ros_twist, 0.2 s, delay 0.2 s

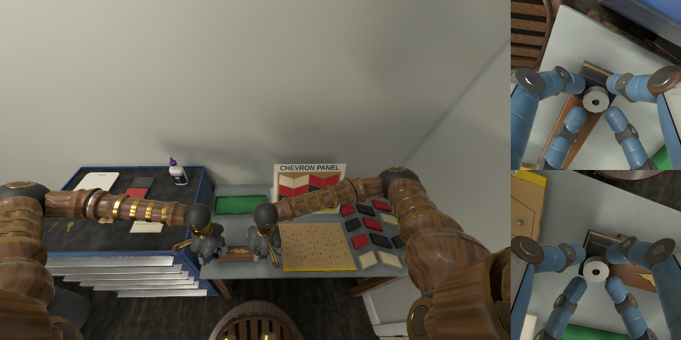R 393 -52 95, -1 0 -100, 48 88 0, 38, tips 0 -29 179, 29 0 179, 0 29 179, -29 0 179. L 402 158 94, 0 0 -100, 37 93 0, 39, tips 0 30 179, 29 0 179, 0 -29 179, -29 0 179. Base. Camera 116 -4 886, 68 -4 -73, -6 -100 0

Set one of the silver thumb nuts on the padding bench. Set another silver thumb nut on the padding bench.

right_twist: {linear: {x: 0.000, y: 0.000, z: -0.002}, angular: {x: -0.03, y: 0.04, z: -1.95}}
right_gripper: {position: 0.039}
right_thumb: {thumb_x: 0.000, thumb_y: 0.000, thumb_z: 0.000}
right_index: {index_x: 0.000, index_y: 0.000, index_z: 0.000}
right_middle: {middle_x: 0.000, middle_y: 0.000, middle_z: 0.000}
right_ring: {ring_x: 0.000, ring_y: 0.000, ring_z: 0.000}
left_twist: {linear: {x: -0.002, y: 0.003, z: -0.001}, angular: {x: 0.01, y: -0.02, z: -2.07}}
left_gripper: {position: 0.039}
left_thumb: {thumb_x: 0.000, thumb_y: 0.000, thumb_z: 0.000}
left_index: {index_x: 0.000, index_y: 0.000, index_z: 0.000}
left_middle: {middle_x: 0.000, middle_y: 0.000, middle_z: 0.000}
left_ring: {ring_x: 0.000, ring_y: 0.000, ring_z: 0.000}
cmd_vel: {linear: {x: 0.000, y: 0.000}, angular: {z: 0.00}}
